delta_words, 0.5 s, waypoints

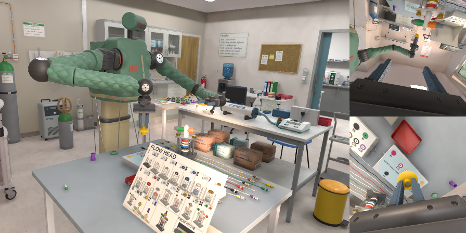R -146 371 1298, 0 100 -1, -97 -1 -24, 20. L 226 322 1792, -71 0 -70, 70 0 -71, 80. Base. Camera 642, 1 23 97, 100 -5 0

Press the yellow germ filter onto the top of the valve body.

R right 122 up 21 away 137 ccw 15 close 8 L right 1 away 1 B500500500
